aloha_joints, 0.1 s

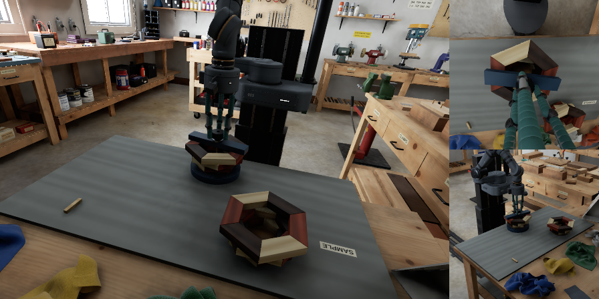R joints 93 -108 33 103 -13 52 136, 409 -62 154, 0 0 -100, -71 70 0, 41. Torso joints 852. Base. Camera 1058 161 459, -85 -26 -47, -33 94 8
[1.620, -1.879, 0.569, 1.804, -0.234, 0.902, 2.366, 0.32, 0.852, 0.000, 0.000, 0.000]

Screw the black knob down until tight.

[1.648, -1.903, 0.575, 1.789, -0.235, 0.910, 2.725, 0.26, 0.852, 0.000, 0.000, 0.000]
